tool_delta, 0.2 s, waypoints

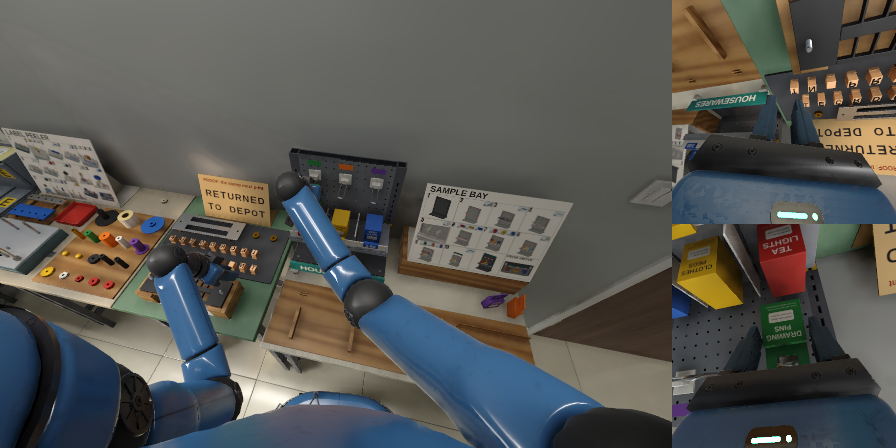R -78 594 592, 13 76 63, -98 0 21, 66. L -325 709 372, 26 91 33, -80 1 60, 24. Base. Camera 925, 0 78 62, 100 0 0

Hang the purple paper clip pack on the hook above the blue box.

R513500487499500499500 L500499500 B500501500
